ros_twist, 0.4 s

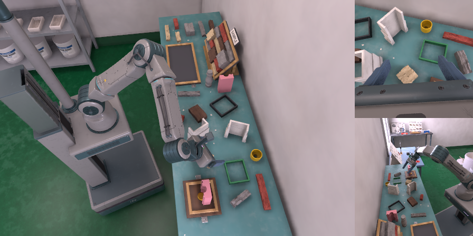R 443 -433 167, 69 5 -72, 8 -100 0, 96. Base. Camera 192 -749 1019, 18 51 -84, 92 -39 -4

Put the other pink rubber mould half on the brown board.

twist: {linear: {x: 0.154, y: 0.193, z: 0.003}, angular: {x: 0.00, y: -0.03, z: 0.70}}
gripper: {position: 0.096}
cmd_vel: {linear: {x: 0.000, y: 0.000}, angular: {z: 0.000}}
